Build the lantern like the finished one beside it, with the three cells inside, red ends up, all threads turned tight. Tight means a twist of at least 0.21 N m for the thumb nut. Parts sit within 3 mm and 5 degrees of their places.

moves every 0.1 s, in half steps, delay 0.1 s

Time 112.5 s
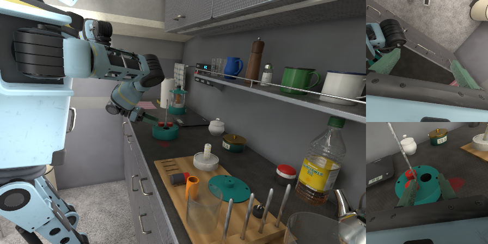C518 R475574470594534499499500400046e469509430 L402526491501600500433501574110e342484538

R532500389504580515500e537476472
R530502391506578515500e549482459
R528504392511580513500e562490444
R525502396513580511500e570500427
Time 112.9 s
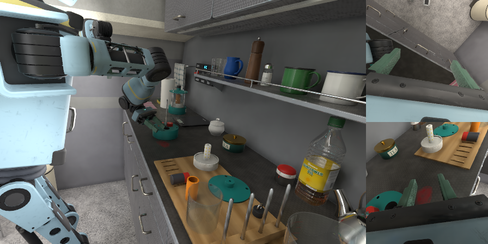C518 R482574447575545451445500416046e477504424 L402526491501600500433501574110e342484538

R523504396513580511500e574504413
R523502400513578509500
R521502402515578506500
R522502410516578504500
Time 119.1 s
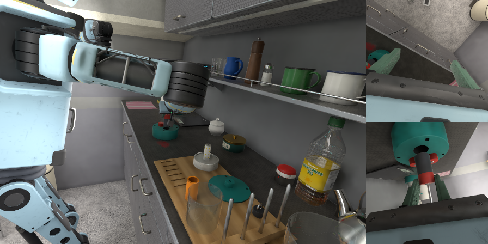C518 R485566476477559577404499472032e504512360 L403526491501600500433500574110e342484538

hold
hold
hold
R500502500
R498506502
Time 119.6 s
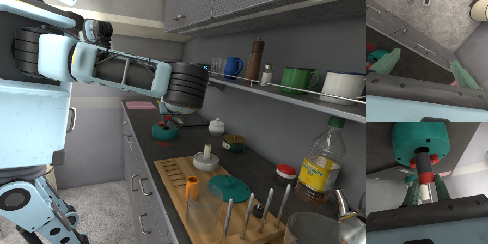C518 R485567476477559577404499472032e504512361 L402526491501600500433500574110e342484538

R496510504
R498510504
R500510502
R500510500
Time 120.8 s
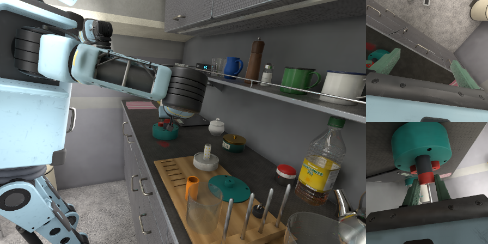C518 R485572477477559577404499472032e503515362 L402526491501600500433501574110e342484537

R500532500
R500520500
R500510500
hold
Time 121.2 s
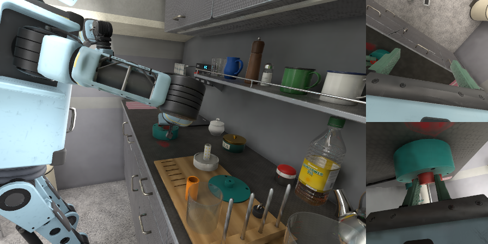C518 R485580477477559577404499472032e502520363 L402526491501600500433500574110e342484538

hold
R498500500500500500510
R498500500500500500507
hold
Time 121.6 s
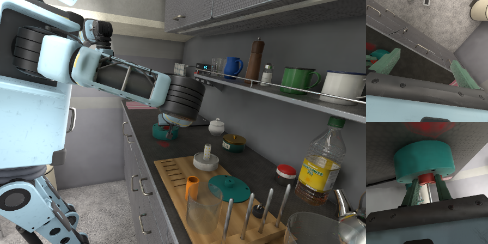C518 R485580477477559577404499472039e502520363 L402526491501600500433500574110e342484537

hold
R503490492
R508474479
R521460458498502498487e507466454
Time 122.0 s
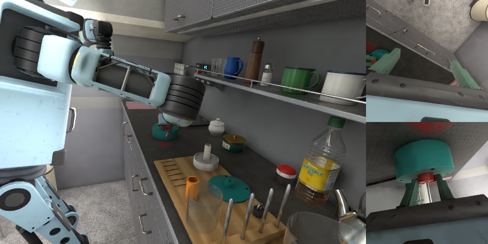C518 R485579476477559577404499472039e502520363 L402526491501600500433501574110e342484538

R535458433492506497500e505454436
R550464413486512496500
R561474402480518496500
R566484396478520498500
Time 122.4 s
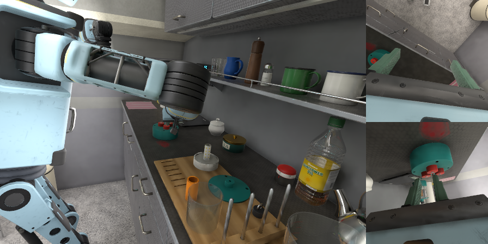C518 R494571461484565574402500479026e503511350 L402526491501600500433501574110e342484538

R568484395478522498500
R568484395478522498500
R568484395478520498500e472474427
R568484395476520497500e471476434
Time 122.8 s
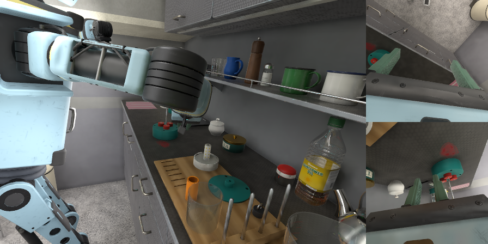C518 R508567438496576565400499495026e498506331 L402526491501600500433501574110e342484538

R566484394476520499500e470484442
R566484393478522502500e468490444
R566482394478522502500
R566482393478522502500
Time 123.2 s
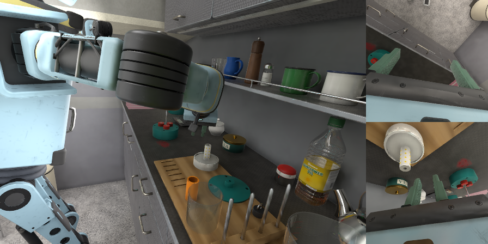C518 R522564415505586551401499511026e492502318 L402526491501600500433501574110e342484537

R566480394478520502500
R566482393477522504500
R564482394477522506500
R564482394479520506500
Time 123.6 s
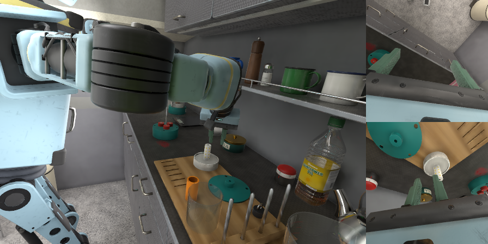C518 R535559391510593536404500526026e486501310 L402526491501600500433501574110e342484538

R562482394479520506500
R562482392479522508500
R562480392479522508500
R564480392479522508500
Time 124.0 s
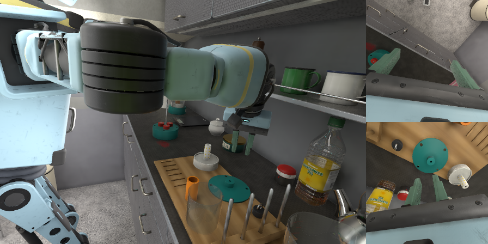C518 R548555368508598520409499541026e484501308 L402526491501600500433501574110e342484538

R564480394479522510500
R559482398479520510500
R555484405481520510500e528486537
R542494428485516508500
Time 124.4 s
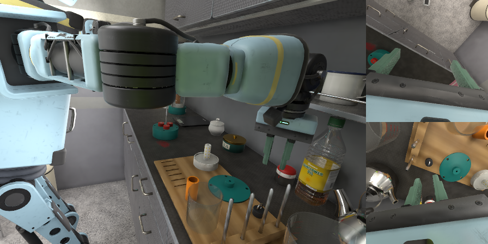C518 R561551345502600505416499555026e488500312 L402526491501600500433501574110e342484538

R526510461
R512520485496502500500
R505512494
R502504498
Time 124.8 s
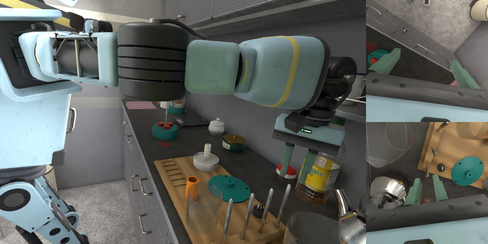C518 R565553338500600501419499559026e491499317 L402526491501600500433500574110e342484538

hold
hold
hold
R498518502
R496538502502500500500
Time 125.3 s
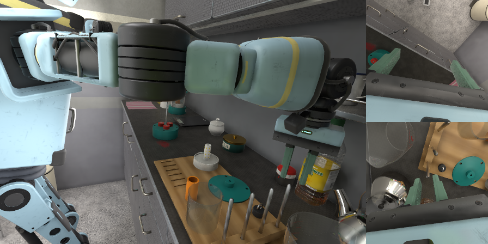C518 R566554338500600500419500559026e491499317 L402526491501600500433500574110e342484538

R496554500
R498560500
R500550500
R500532500
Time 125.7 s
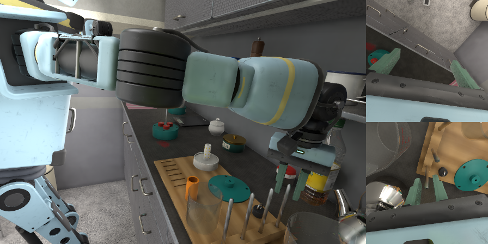C518 R565565338500600501419499559026e491501317 L402526491501600500433500574110e342484538

R500518500
R500510500
R500504500
hold
